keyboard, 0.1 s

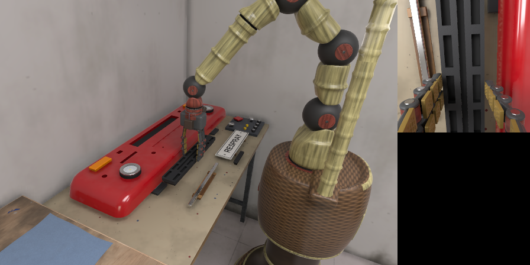R -7 562 910, 0 100 0, -90 0 43, 57. Base. Camera 1471, 2 46 89, 100 -3 0

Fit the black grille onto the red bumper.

> a11 r9 w15 x9
